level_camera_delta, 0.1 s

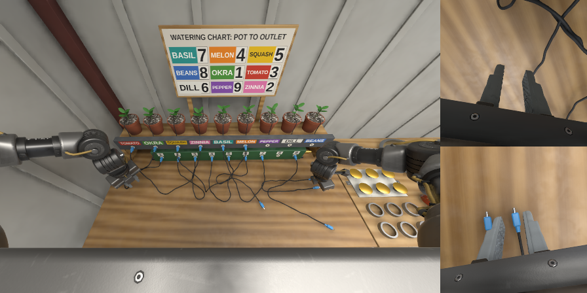R 522 716 316, 46 88 7, 14 0 -99, 27. L -407 647 292, -8 99 7, 63 0 78, 27. Base. Head 0 52. Camera 779, 0 79 62, 100 0 0

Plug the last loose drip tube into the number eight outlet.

R501508500500500498500 L500500500 B500500500
